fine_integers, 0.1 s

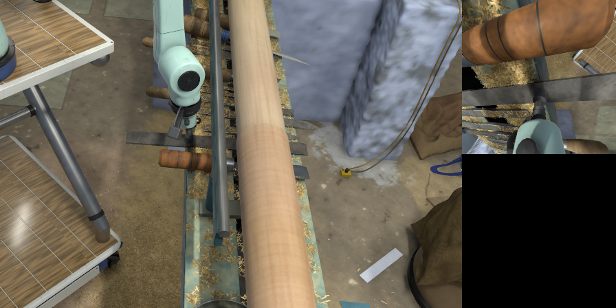R 633 236 4, 12 11 -99, -70 -70 -16, 0. Camera 1231 -438 858, -41 59 -70, 73 67 13
63315,23616,394,-27616,11427,-975,0

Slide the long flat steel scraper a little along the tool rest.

63131,23386,309,-27617,11428,-974,0
